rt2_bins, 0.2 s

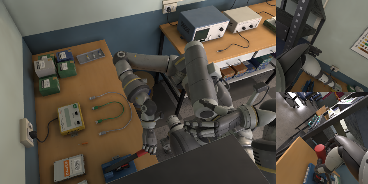R 518 83 131, 28 20 -94, 9 97 24, 15, tips 14 19 90, 15 57 90, 5 37 61, -8 34 54, -18 33 49. L 436 167 546, 54 -79 -30, -83 -55 -7, 81, tips 13 10 103, 18 -89 104, 3 -89 105, -11 -90 102, -24 -88 86. Camera 690 371 1004, -22 -57 -79, -93 36 1

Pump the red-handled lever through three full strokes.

0 118 128 95 129 114 135 205 128 128 128 128 130 129 128 128 130 128 128 129 128 128 129 128 128 128 128 128 128 0 128 128 128 128 128 128 128 128 128 128 128 128 128 128 128
